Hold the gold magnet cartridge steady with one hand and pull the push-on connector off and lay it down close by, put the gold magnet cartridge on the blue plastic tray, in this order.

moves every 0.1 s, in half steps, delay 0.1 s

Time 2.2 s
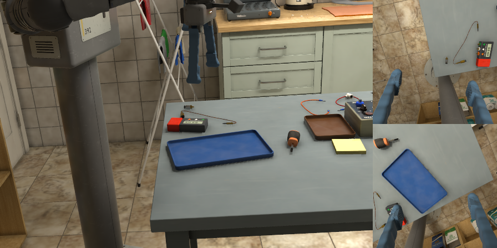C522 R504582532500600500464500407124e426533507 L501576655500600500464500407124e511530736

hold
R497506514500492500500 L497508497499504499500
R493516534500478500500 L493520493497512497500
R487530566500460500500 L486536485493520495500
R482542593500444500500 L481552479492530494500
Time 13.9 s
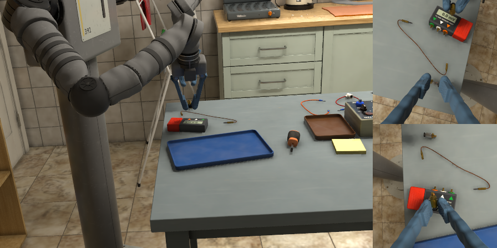C522 R494626594497596528600500510011e435588523 L493622640504593463400500490017e509541744

R542510374475500496500
R541520376476500498500 L501500501
R539532377475500496500
R536542383476500498500e490510498
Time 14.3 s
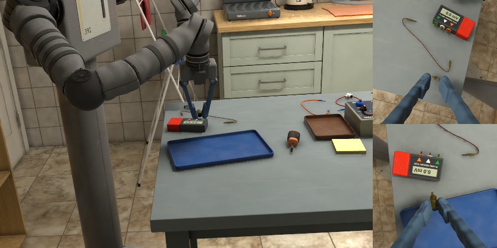C522 R501627573498599516599500510011e434583519 L495621642503593464400500490017e508539745

R531554398476500498500e490524507
R526560416479500498500
R520558441
R512554462
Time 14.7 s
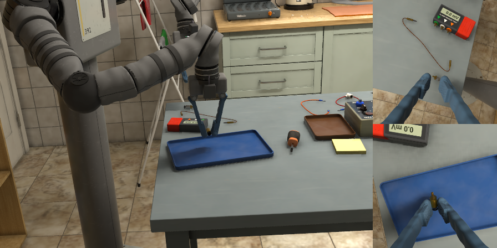C522 R506635556499600504599501510011e432585520 L495621642503593464400500490017e508539745

R507540480
R503530492
hold
R501508499
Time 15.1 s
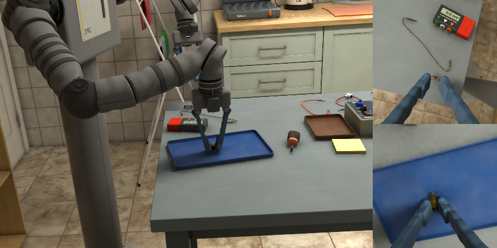C522 R508642551500600500599500510011e431589521 L495621642503593464400500490017e508539745

hold
hold
hold
hold
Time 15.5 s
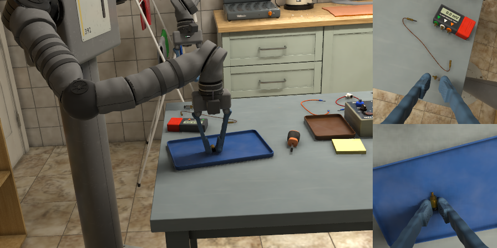C522 R508643550500600500599500510011e431590521 L495621642503593464400500490017e508539745

R500500500500500500515
hold
hold
hold
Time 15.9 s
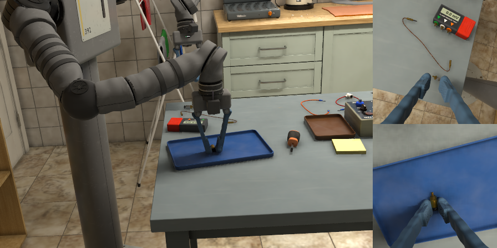C522 R508643550500600500599500510013e431590521 L495621642503593464400500490017e508539745

hold
hold
R500490500
R500472500
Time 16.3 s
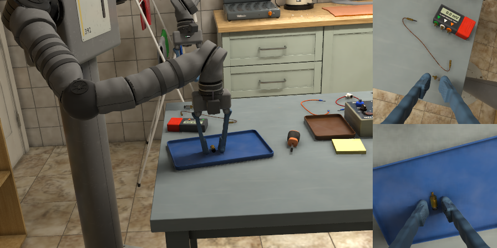C522 R508643550500600500599500510026e431590521 L495621642503593464400500490017e508539745

R500440500
R500406500
R500386500
R500390500e519428477
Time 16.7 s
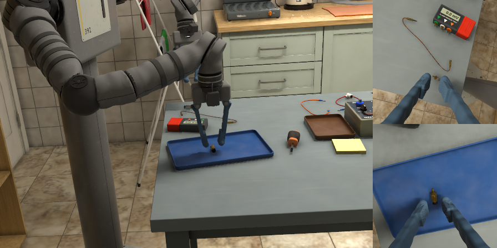C522 R508635550500600500599500510026e432585519 L495621642503593464400500490017e508539745

R499416499e515446486
R499452499
R500478500
hold
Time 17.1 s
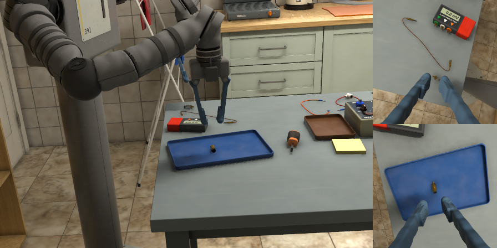C522 R508620550500600500599500510026e434575516 L495621642503593464400500490017e508539745

hold
R500500500
hold
hold
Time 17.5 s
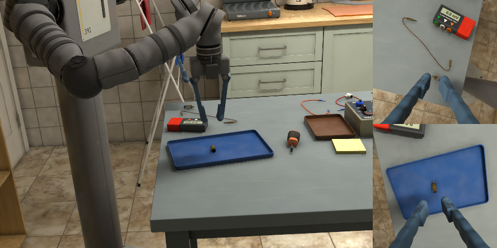C522 R508619550500600500599500510026e435575516 L495621642503593464400500490017e508539745

hold
hold
hold
hold
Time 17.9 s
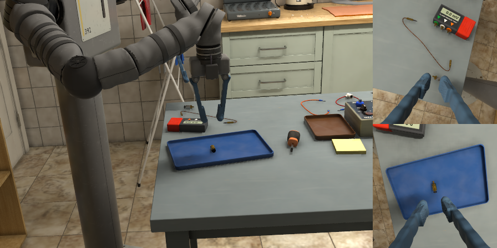C522 R508619550500600500599500510026e435575516 L495621642503593464400500490017e508539745

hold
hold
hold
hold
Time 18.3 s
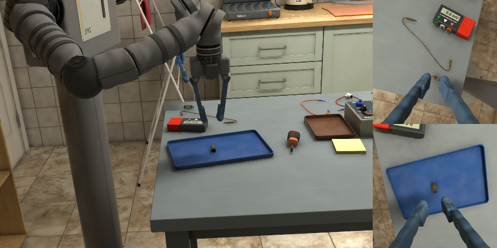C522 R508619550500600500599500510026e435575516 L495621642503593464400500490017e508539745

hold
hold
hold
hold
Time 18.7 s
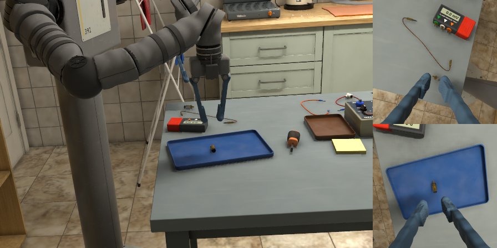C522 R508619550500600500599500510026e435575516 L495621642503593464400500490017e508539745

done
